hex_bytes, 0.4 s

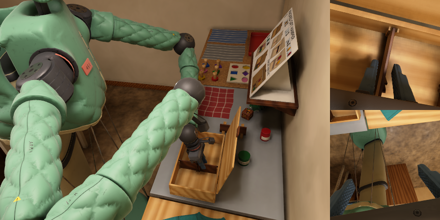R -66 631 590, -42 90 8, -16 1 -99, 110. L 86 1063 815, 32 94 -10, -28 -1 -96, 25. Base. Camera 1129, -6 65 76, 100 10 0

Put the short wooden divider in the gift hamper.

7FF8008008008008000008F05816008067A0803A9D800800800
